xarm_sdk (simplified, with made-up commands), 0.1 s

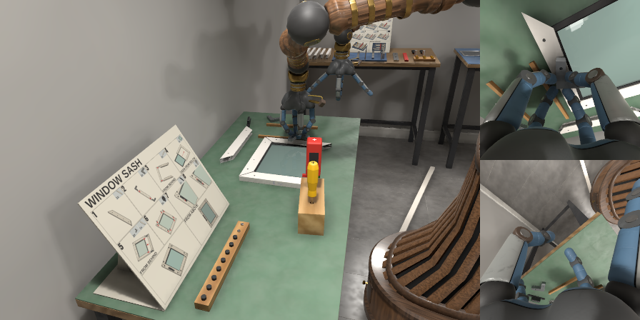R 584 -272 92, 0 0 -100, -21 98 0, 36, tips 0 -27 179, 144 0 159, 0 28 179, -146 0 157. L 619 156 60, 0 0 -100, -55 83 0, 25, tips 0 26 180, 21 -1 177, 0 -19 177, -21 -1 178. Base. Camera 84 1423 653, 48 -74 -46, -85 -52 -6
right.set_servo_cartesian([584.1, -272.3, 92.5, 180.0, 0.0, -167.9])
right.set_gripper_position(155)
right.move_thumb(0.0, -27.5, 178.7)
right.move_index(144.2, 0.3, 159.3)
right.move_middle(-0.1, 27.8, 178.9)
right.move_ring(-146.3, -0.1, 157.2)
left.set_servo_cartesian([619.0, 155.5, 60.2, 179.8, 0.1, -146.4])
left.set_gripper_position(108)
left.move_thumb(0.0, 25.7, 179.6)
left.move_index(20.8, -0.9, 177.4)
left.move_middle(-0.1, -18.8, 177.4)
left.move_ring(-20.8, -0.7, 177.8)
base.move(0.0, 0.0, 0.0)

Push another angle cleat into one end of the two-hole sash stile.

right.set_servo_cartesian([584.1, -272.5, 92.2, 180.0, 0.0, -167.9])
right.set_gripper_position(156)
right.move_thumb(0.0, -27.4, 178.7)
right.move_index(146.6, 0.3, 156.9)
right.move_middle(-0.1, 27.7, 179.2)
right.move_ring(-145.6, -0.1, 157.0)
left.set_servo_cartesian([592.3, 102.0, 59.2, 180.0, -0.1, -138.9])
left.set_gripper_position(45)
left.move_thumb(0.0, 14.6, 174.4)
left.move_index(14.8, 4.1, 174.4)
left.move_middle(-0.1, -13.8, 175.4)
left.move_ring(-14.8, 4.3, 173.8)
base.move(0.1, 0.0, 0.0)
